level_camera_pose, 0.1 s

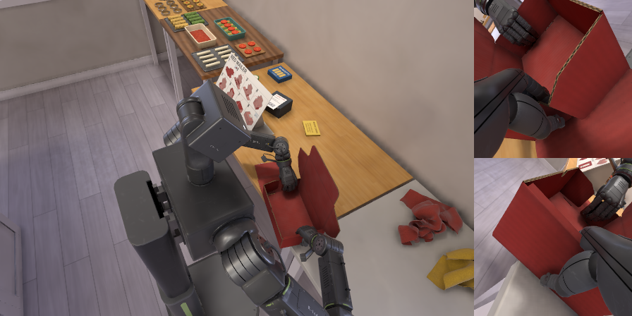R 258 1045 457, -1 100 4, -30 -4 95, 4, tips 13 32 104, 17 49 103, 3 48 104, -10 47 102, -23 48 91. L 220 1042 703, 9 100 2, -27 0 96, 0, tips 12 -33 104, 17 -42 104, 2 -44 105, -11 -46 101, -23 -47 91. Base. Camera 1884, 1 77 64, 100 -1 0
R564761364499600504470496595004t500500500i500500500m500500500r500500500l500500500 L555760426509600502473500596000t500500500i500500500m500500500r500500500l500500500 B500500500

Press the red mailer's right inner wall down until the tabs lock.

R564765364498600509472491596000t504529484i500490496m501494497r501497499l500501500 L555762426508600502472500596000t507465478i499517490m502514492r501505498l500502500
